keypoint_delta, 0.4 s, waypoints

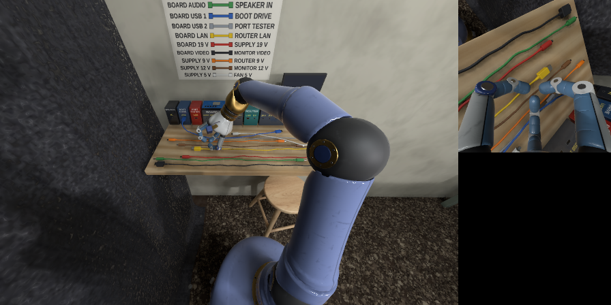R -87 397 466, -54 84 0, -42 -27 86, 17, tips 0 -16 132, 14 8 132, -14 8 133. Base. Head 0 44. Camera 439, 0 69 72, 100 0 0

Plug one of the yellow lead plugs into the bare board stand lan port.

R475522506498499504502501496t500500500i499499500m500500500 B500500500
